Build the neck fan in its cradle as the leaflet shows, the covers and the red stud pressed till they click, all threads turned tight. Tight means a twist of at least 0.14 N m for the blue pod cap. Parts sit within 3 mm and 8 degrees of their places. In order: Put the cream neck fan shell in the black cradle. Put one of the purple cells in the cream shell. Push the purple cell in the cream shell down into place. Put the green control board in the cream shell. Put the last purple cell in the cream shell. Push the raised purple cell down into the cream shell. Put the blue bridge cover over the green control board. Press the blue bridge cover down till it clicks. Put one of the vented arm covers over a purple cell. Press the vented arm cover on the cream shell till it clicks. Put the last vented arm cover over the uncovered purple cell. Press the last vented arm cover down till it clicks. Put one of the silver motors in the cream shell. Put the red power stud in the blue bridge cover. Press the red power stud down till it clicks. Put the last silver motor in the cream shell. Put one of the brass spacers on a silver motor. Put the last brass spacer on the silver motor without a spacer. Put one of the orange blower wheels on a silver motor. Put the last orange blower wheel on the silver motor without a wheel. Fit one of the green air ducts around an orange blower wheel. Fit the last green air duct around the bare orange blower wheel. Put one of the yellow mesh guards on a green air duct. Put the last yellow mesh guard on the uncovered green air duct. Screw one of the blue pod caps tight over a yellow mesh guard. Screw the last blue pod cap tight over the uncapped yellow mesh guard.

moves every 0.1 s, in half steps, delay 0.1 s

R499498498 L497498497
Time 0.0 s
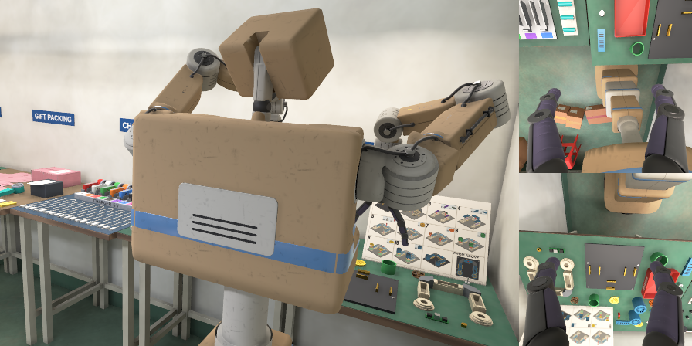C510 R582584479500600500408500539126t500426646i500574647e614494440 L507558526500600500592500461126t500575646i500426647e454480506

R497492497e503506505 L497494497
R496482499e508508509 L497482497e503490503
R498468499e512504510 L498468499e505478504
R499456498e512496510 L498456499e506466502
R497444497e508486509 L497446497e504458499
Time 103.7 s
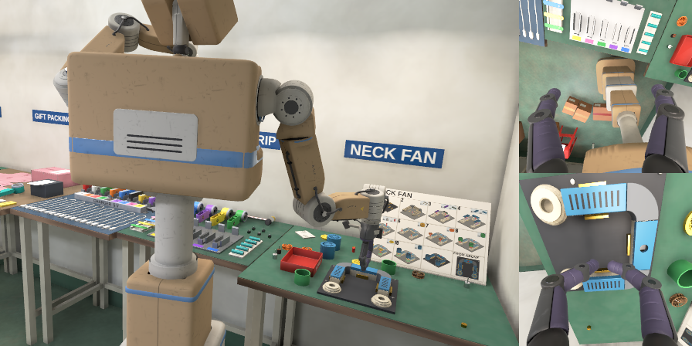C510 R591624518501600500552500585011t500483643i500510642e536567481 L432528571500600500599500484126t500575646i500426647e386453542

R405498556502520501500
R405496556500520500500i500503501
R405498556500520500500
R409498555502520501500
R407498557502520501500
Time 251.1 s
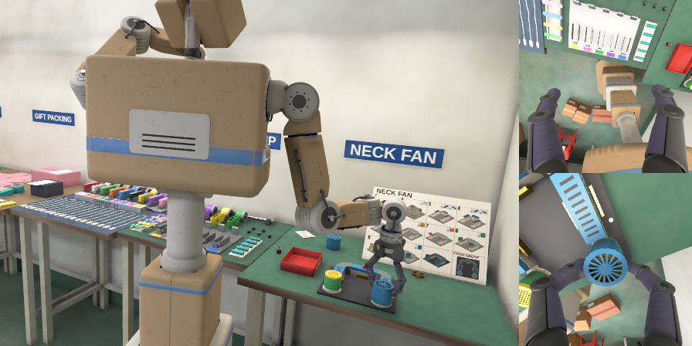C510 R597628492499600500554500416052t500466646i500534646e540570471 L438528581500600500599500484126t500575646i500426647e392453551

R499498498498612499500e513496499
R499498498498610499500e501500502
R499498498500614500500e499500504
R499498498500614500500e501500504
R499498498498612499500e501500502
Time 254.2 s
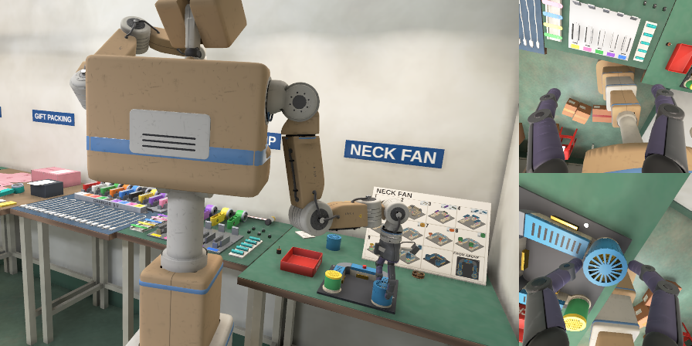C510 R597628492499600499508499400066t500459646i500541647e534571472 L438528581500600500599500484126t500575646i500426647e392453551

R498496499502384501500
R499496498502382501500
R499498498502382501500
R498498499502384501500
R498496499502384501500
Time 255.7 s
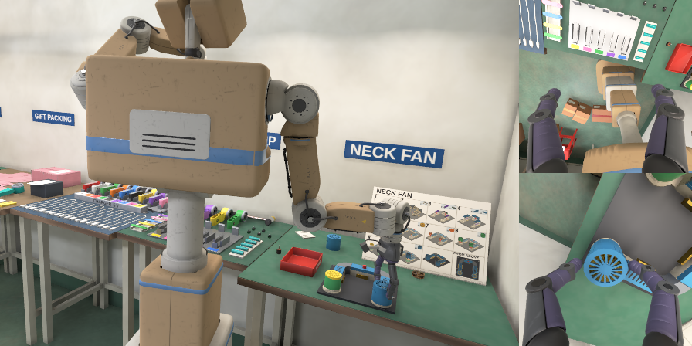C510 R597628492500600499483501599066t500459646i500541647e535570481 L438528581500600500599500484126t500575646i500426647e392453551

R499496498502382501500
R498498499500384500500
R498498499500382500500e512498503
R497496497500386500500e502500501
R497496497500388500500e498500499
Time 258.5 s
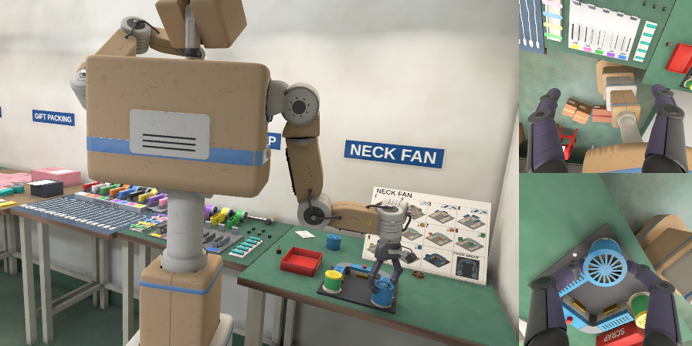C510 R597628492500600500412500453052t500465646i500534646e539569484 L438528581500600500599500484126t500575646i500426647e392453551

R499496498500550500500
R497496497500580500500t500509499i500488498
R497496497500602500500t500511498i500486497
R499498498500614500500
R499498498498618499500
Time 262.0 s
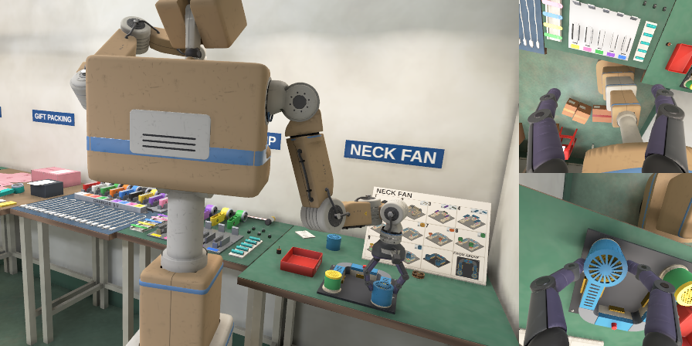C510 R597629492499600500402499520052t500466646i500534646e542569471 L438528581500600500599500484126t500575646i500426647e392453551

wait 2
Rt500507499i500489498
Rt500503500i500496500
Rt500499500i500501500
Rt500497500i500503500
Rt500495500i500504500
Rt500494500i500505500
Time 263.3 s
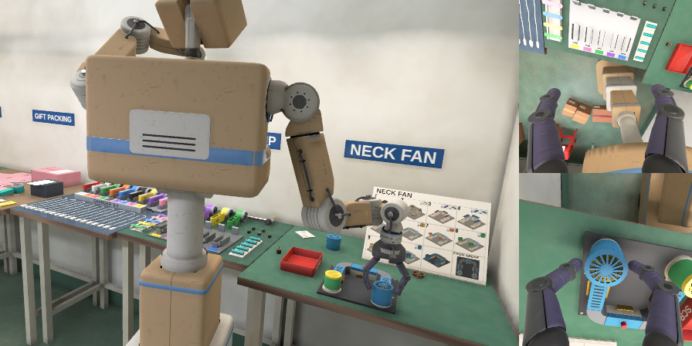C510 R597628491499600500403499524066t500458646i500541647e543569471 L438528581500600500599500484126t500575646i500426647e392453551

R496496499500426500500
R496498499502414501500
R497498497502410501500
R499496498501410498500
R499496498501408498500
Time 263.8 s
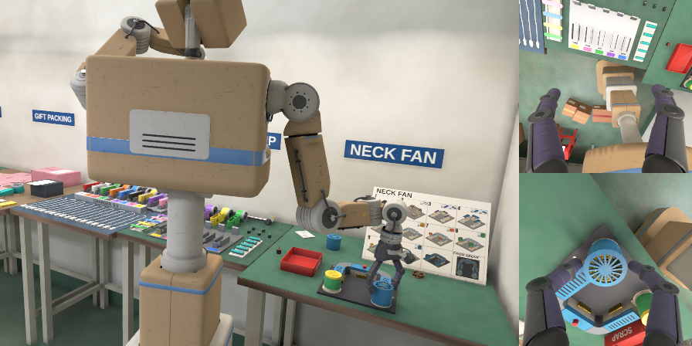C510 R597628491499600500411499454066t500458646i500541647e539570472 L438528581500600500599500484126t500575646i500426647e392453551

R498496499502410501500
R496498499502418501500
R498498499501436498500
R498496499501462498500
R499496498500486500500
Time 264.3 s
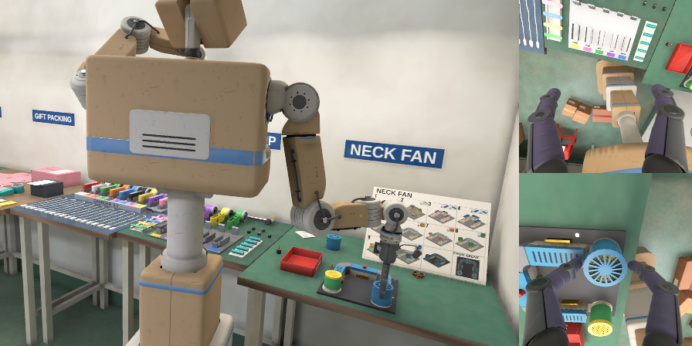C510 R597628492499600499460499408066t500458646i500541647e536571472 L438528581500600500599500484126t500575646i500426647e392453551

hold
Rt500505500i500495500
hold
Rt500505500i500495500
Rt500501500i500499500
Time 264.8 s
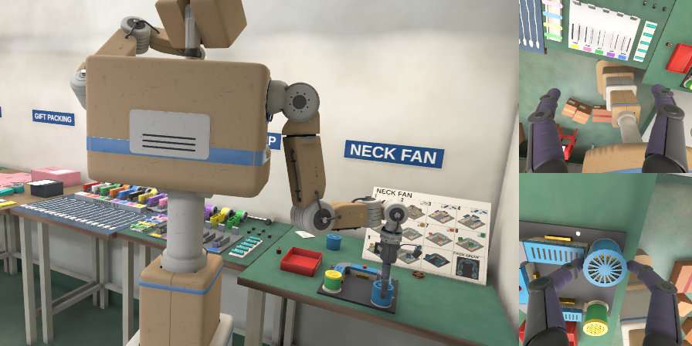C510 R597628491499600499466499406058t500462646i500537647e536571472 L438528581500600500599500484126t500575646i500426647e392453551

Rt500505499i500494499
Rt500509499i500487498
Rt500514498i500480496
hold
Rt500515497i500480495
Rt500514497i500482496
Rt500513498i500483497
Rt500511498i500485497
Ri500486497
R497496497500504500500t500510498i500487497
R497496497500520500500i500487498
R499498498500536500500
R498498499500544500500i500486497
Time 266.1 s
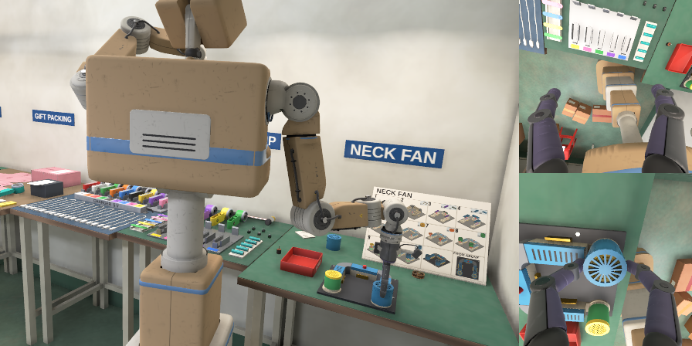C510 R597628491499600499460499408052t500465646i500533646e536571472 L438528581500600500599500484126t500575646i500426647e392453551

R496496499501546498500
R499496498500546500500
R499498498500544500500
R498498499500532500500
R498496499500522500500t500512498i500485497
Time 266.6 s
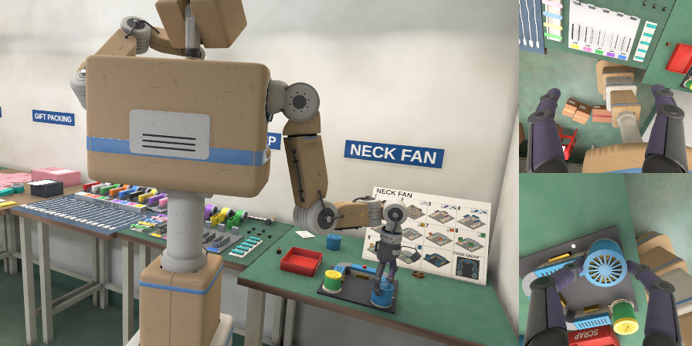C510 R597628491499600500430499428052t500465646i500534646e538570472 L438528581500600500599500484126t500575646i500426647e392453551

R498496499500498500500i500483497
hold
hold
hold
hold
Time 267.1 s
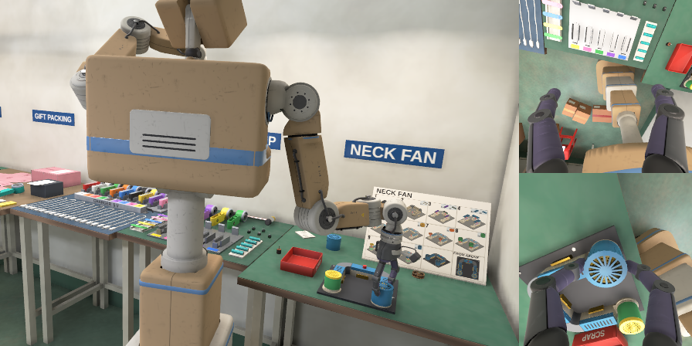C510 R598628491500600499425499434052t500465646i500534647e538570472 L438528581500600500599500484126t500575646i500426647e392453551

Rt500510498i500485497
R496494499502500499500t500504499i500494499
R496480499t500499500i500501500
R496462499500496500500
R500450500500476500500t500498500i500503500
R504448501500452500500t500496500i500505500
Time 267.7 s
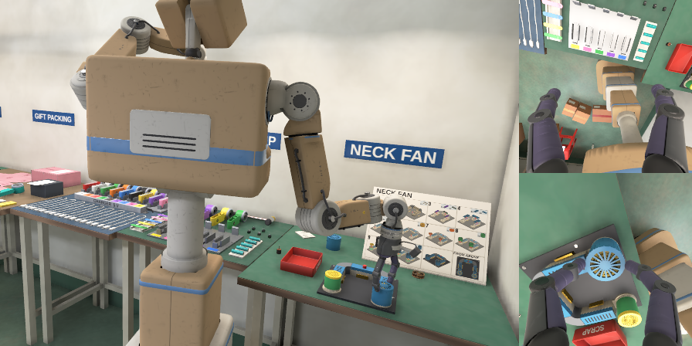C510 R597624491500600500427500432055t500464646i500535647e539570469 L438528581500600500599500484126t500575646i500426647e392453551

R517454507500428500500t500494500i500506500
R530466511500418500500i500505500
R536484512502424501500
R532496511502436501500
R517500507500464500500
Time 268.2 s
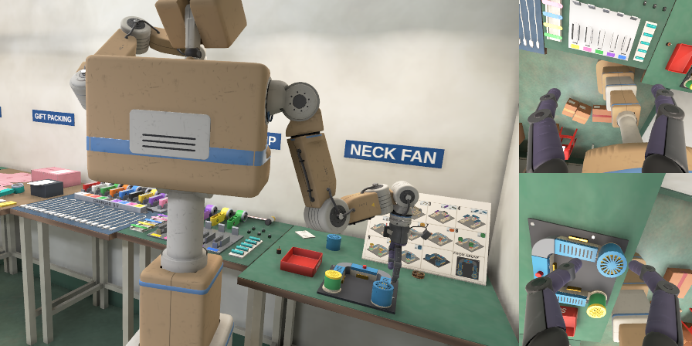C510 R603616494500600500477500403067t500458646i500541647e544568469 L438528581500600500599500484126t500575646i500426647e392453551

R504498501501486498500
hold
hold
B500500501
B500500508
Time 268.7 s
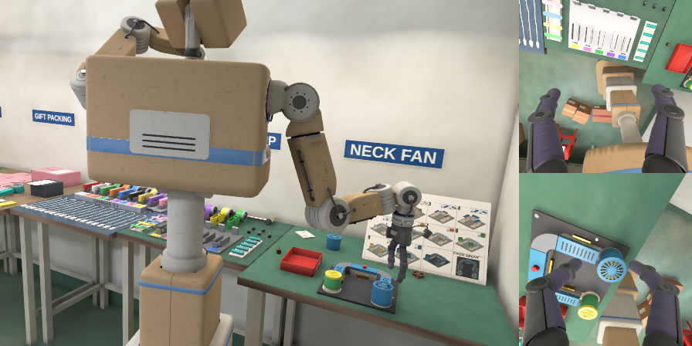C510 R606616495500600500493500400067t500458646i500542647e545568471 L438528581500600500599500484126t500575646i500426647e391453551

B501500521
B501501536
B501501549
B501501560
B502501567
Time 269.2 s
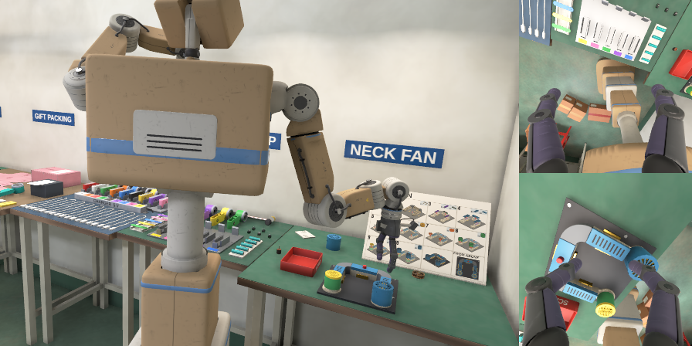C510 R602616514500600500505500400067t500458646i500542647e545568481 L426528579500600500600500496126t500575646i500426647e384453545

B502501572
B502501573
B502502571
R499496498 B501502563
B501501554
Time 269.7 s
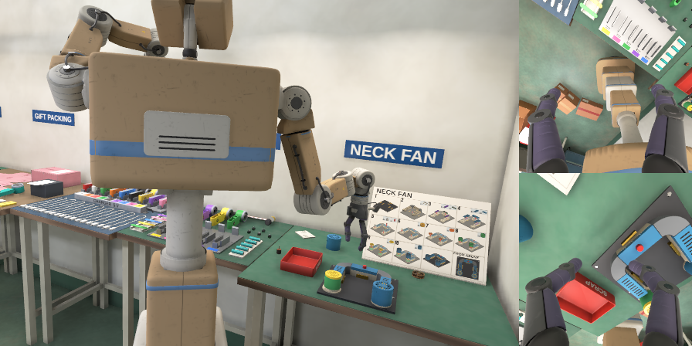C510 R588616553500600500530500405067t500458646i500542647e541568506 L400528570500600500598500522126t500575646i500426647e369453527

B501500541
B501500527
B501500513
B506500505
B515499506
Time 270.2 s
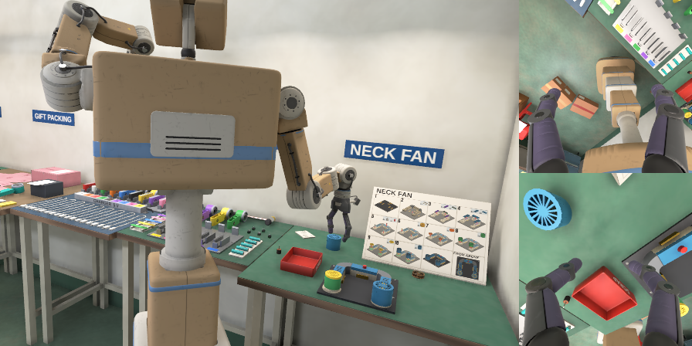C510 R579616568500600500541500409067t500458646i500542647e536568519 L390528564500600500594500533126t500575646i500426647e363453516

B524498510
B528498512
B525499510
B515499506
hold
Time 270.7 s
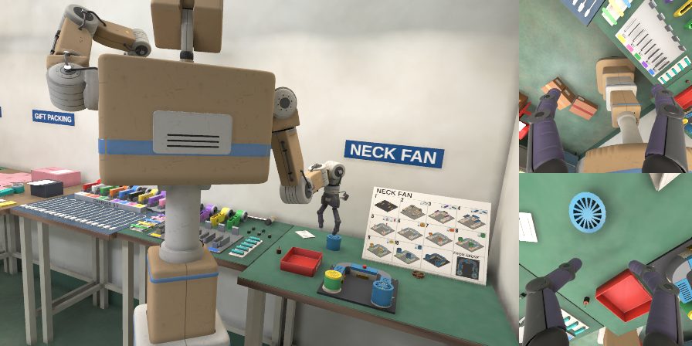C510 R572616584500600500544500410067t500458646i500542647e532568532 L384529574500600499593500536126t500575646i500426647e359453524

hold
hold
hold
hold
hold
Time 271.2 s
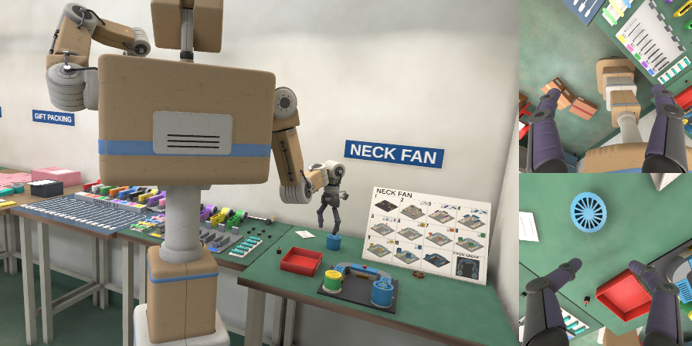C510 R572616584500600500544500410067t500458646i500542647e531568534 L384528573500600500593500536126t500575646i500426647e359453525

hold
hold
hold
hold
R504492507500478500500
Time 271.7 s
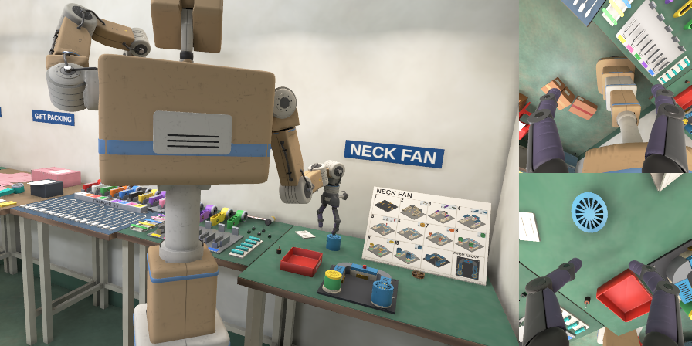C510 R572616584500600500544500410067t500458646i500542647e531568534 L384528574500600500593500536126t500575646i500426647e359453525

R512488516500452500500
R520488524500432500500
R525492530500416500500
R528496535500410500500
R528500535502408499500
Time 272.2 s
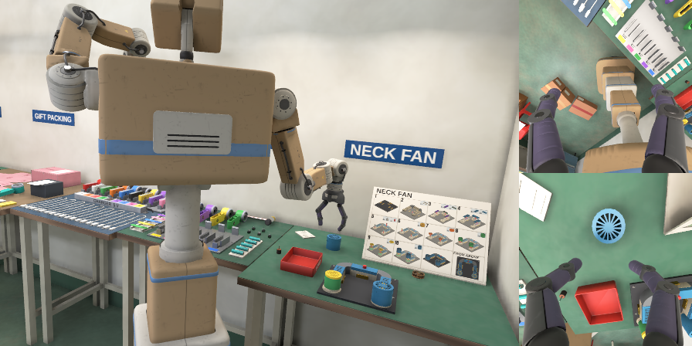C510 R577615591499600500584500446067t500458646i500542647e533567540 L384528574500600500593500536126t500575646i500426647e359453525

R524508532502408499500
R521516527502412499500
R517524521500414500500
R511528513500422500500
R503528503502446499500
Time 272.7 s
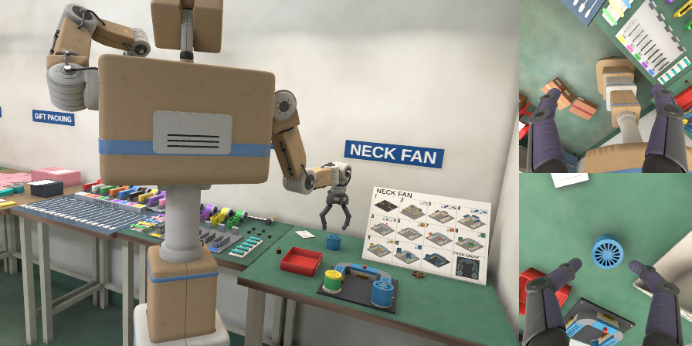C510 R583620599499600499597501525067t500458646i500542647e535562549 L384528574500600500593500536126t500575646i500426647e358453525

R501522498502468499500
R499512498502486501500
hold
R499496498501500498500
hold
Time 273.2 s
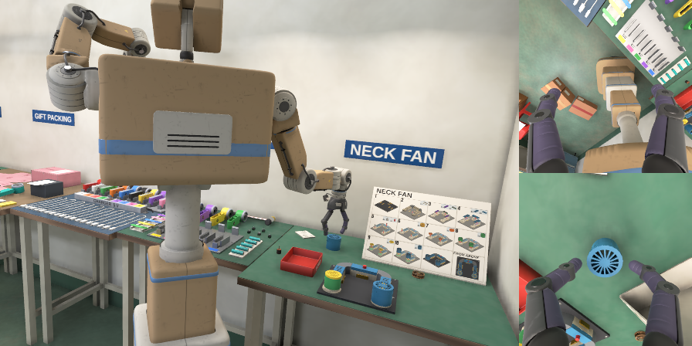C510 R583624599499600500589500545067t500458646i500542647e536562550 L384528574500600500593500536126t500575646i500426647e358453525

R499496496500500500500
hold
hold
R500510494
R500524492
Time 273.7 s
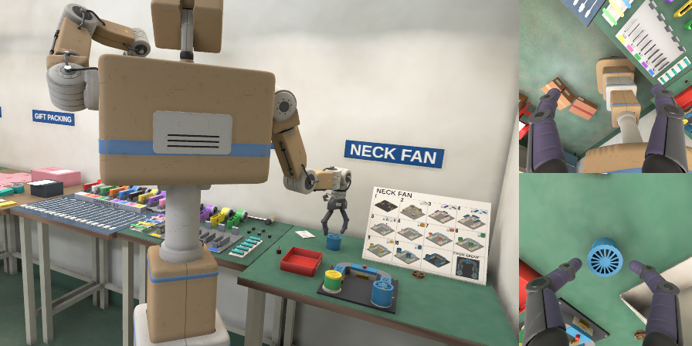C510 R583625599500600500589500545067t500458646i500542647e536562550 L384528574500600500593500536126t500575646i500426647e358453525

R500530492
R499524496
R499512498
hold
hold
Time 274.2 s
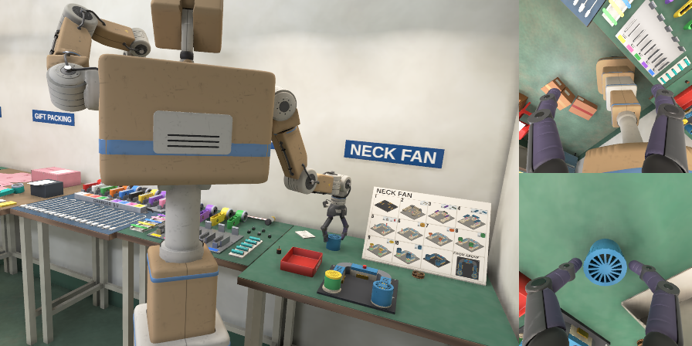C510 R583631598500600500589500545067t500458646i500542647e536562549 L384528574500600500593500536126t500575646i500426647e358453525

Rt500505500i500495500
hold
Rt500505500i500495500
Rt500505500i500495500
Rt500502500
Rt500507499i500490498
Rt500512498i500483497
Rt500514497i500480495
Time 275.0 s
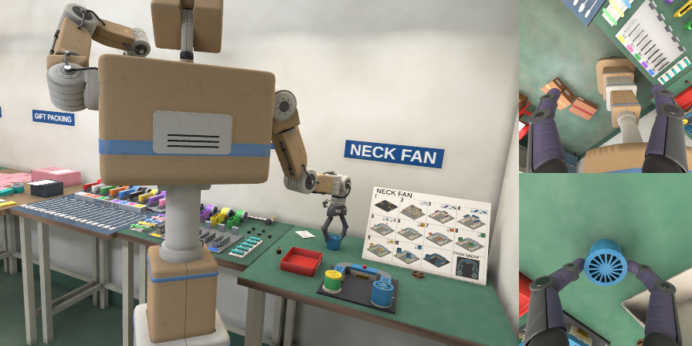C510 R583631598500600500589500545054t500464646i500535647e536562549 L384528574500600500593500536126t500575646i500426647e358453525

Ri500481496
Rt500514497i500480496
Rt500513497i500482496
Rt500512498i500483497
Rt500511498i500484497
R499494498t500510498i500485497
R499484498
R496474499500498500500
R479468502500484500500
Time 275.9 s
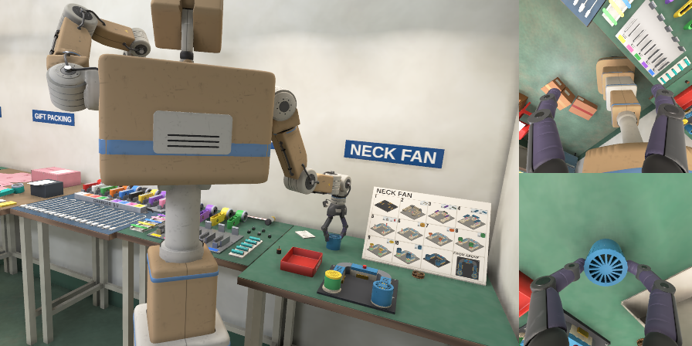C510 R583630598500600500589500545052t500466646i500534646e536562549 L384528574500600500593500536126t500575646i500426647e358453525

R456468508500464500500
R431470516500444500500
R413472521500428500500
R402474524500418500500
R402476524500418500500
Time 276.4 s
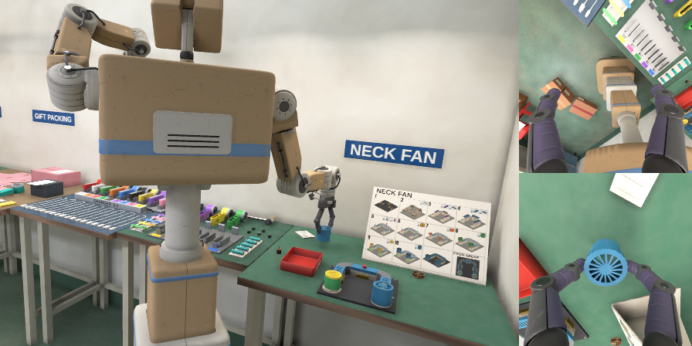C510 R570623602500600500566500575052t500466646i500534646e529565547 L384528574500600500593500536126t500575646i500426647e359453525

R402478524499418502500
R402478522499420502500
R402476524499418502500
R400476524499416502500
R402474522501420502500
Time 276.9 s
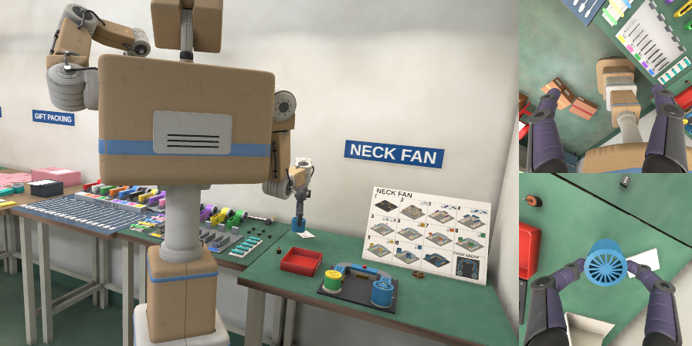C510 R544617609501600500495500600052t500466646i500534646e516567548 L384528574500600500593500536126t500575646i500426647e359453525

R405474521501422502500
R416474518500430500500
R434476512500444500500
R461484506499468502500
hold
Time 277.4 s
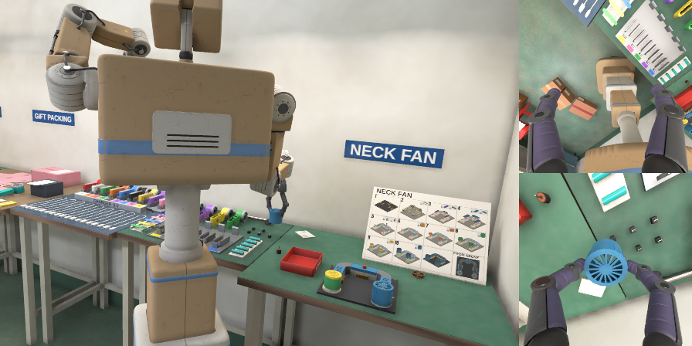C510 R521612615501600500434500575052t500466646i500534646e506566552 L384528574500600500593500536126t500575646i500426647e359453525

hold
R501496496
hold
B499500495
B498501487
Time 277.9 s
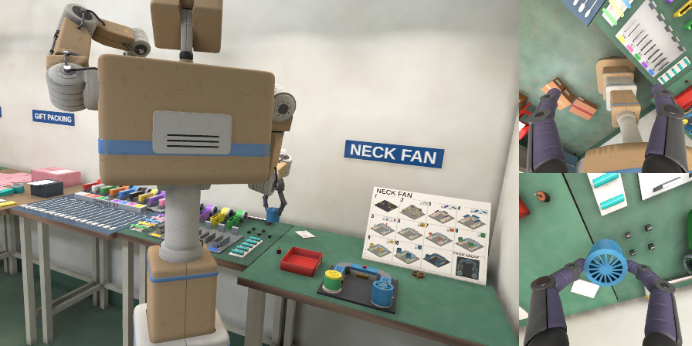C510 R519611615500600500431500572052t500466646i500534646e505566553 L384528574500600500593500536126t500575646i500426647e359452525

B497503477
B496504468
B495504459
B494505450
B493507442
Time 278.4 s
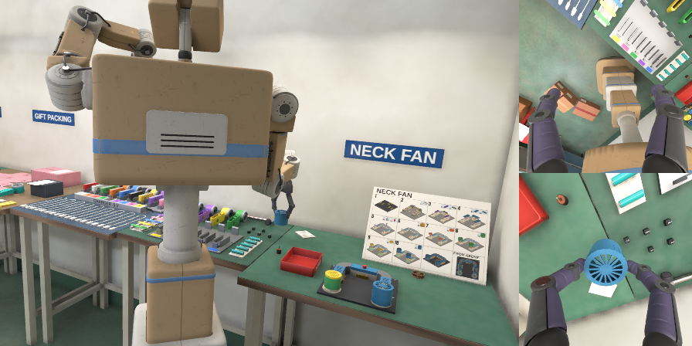C510 R530611606500600500438500578052t500466646i500534646e509566545 L391528577500600500596500527126t500575646i500426647e361452531

B493508436
B492508430
B491508425
B491508422
B490509418
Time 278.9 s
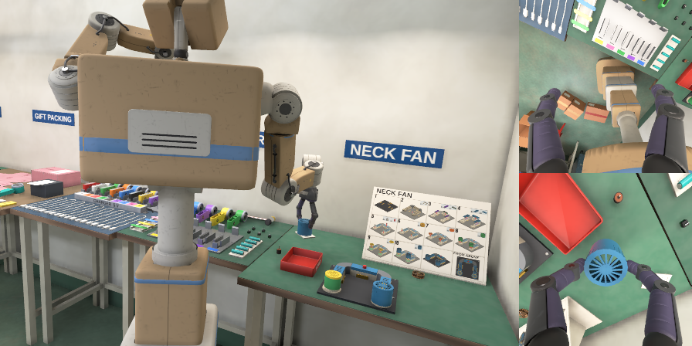C510 R552611578500600500459500591052t500466646i500534646e517566523 L410528583500600500600500503126t500575646i500426647e370452545

B490509418
B490510416
B490509418
B490509420
B491509422
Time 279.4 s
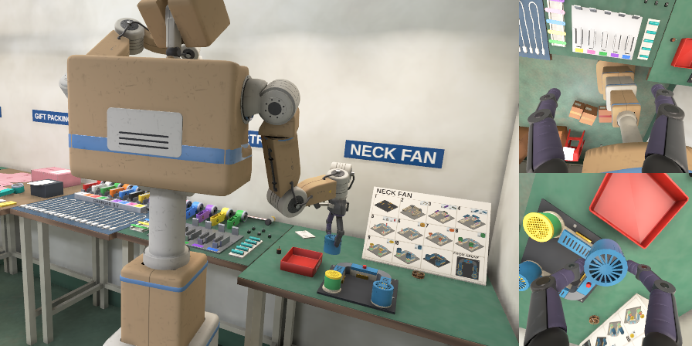C510 R569611536500600500488500599052t500466646i500534646e520566494 L436528583500600500596500473126t500575646i500426647e386452559

B492509426
B492508431
B492507439
B493506445
B495505454
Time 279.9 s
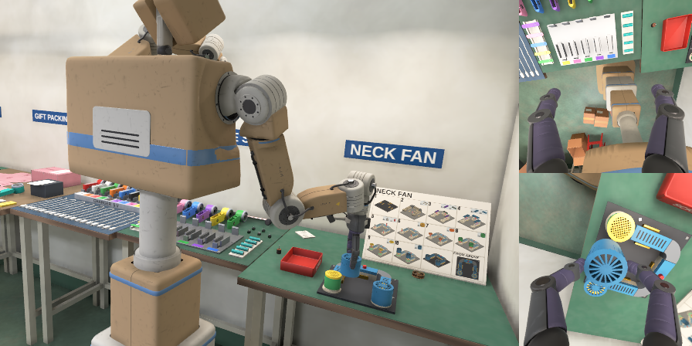C510 R573611500500600500512500599052t500466646i500534646e515566469 L456528578500600500587500451126t500575646i500426647e403453567

B496504462
B496503471
B497502480
B499501490
hold
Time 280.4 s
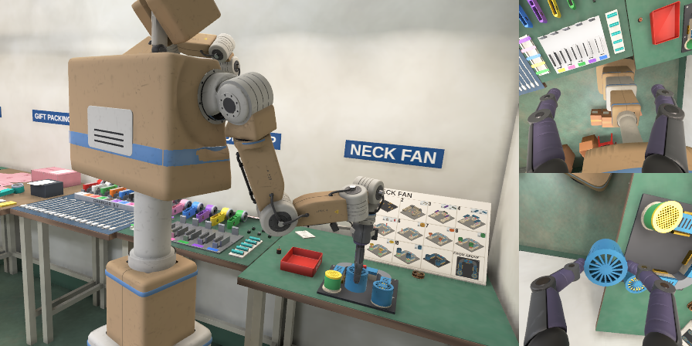C510 R572611477500600500527500596052t500466646i500534646e510566458 L467528573500600500578500438126t500575646i500426647e412453569

hold
hold
hold
R495496503500498500500
R494496521500482500500
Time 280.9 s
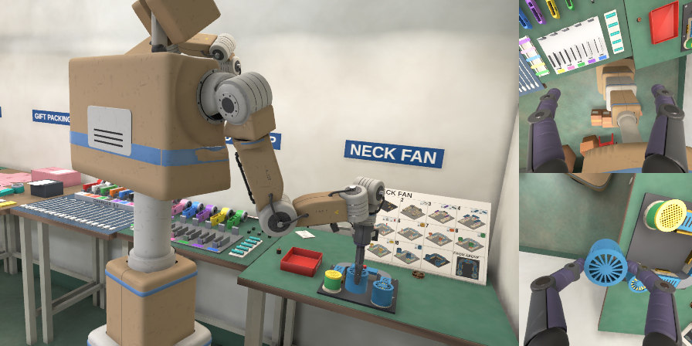C510 R572611476500600500528500596052t500466646i500534646e510566457 L468528572500600500578500438126t500575646i500426647e413453569

R492496543501464498500
R483494566501448498500
R473488582501436498500
R467484588500428500500
R467484586500428500500
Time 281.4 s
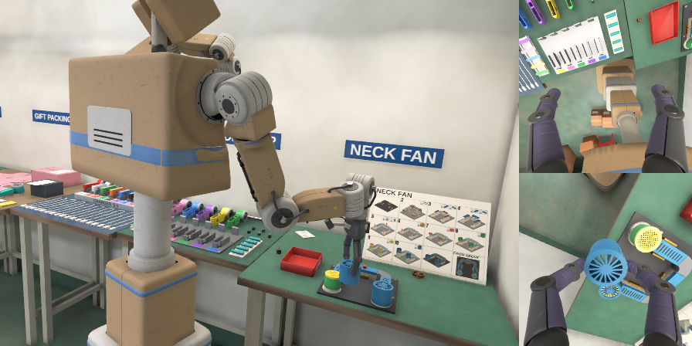C510 R569611487501600500498500600052t500466646i500534646e511564462 L468528572500600500578500438126t500575646i500426647e412453569

R472496575500432500500
R477512560500442500500
R486522535502464501500
R492526512502486501500
R498516499
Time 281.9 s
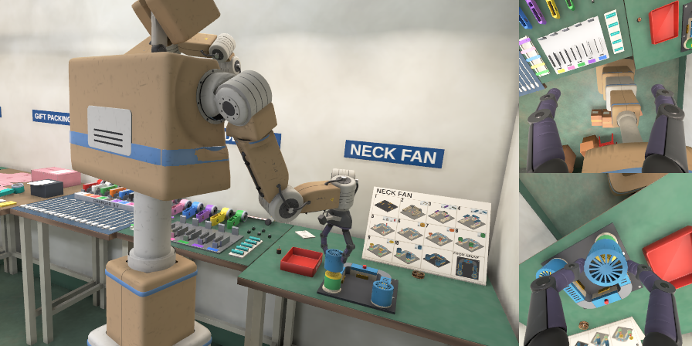C510 R563612508501600500441501581052t500466646i500534646e514560467 L467528573500600500578500438126t500575646i500426647e412452569

hold
hold
hold
R499498498
R499502498
R499512498
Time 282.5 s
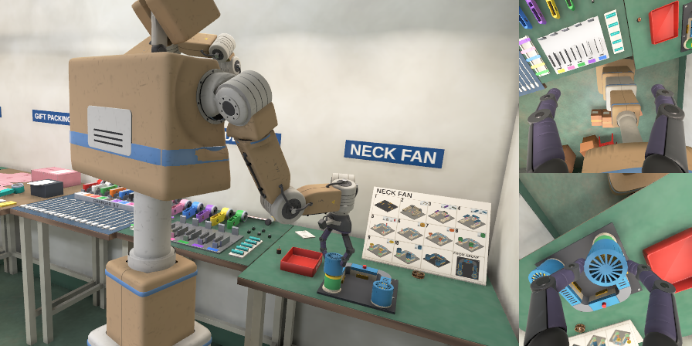C510 R563615508500600500440500580052t500466646i500534646e515561466 L467528573500600500578500438126t500575646i500426647e412452569

R499522498
R497526497
R496526499
R498524499
R498524499
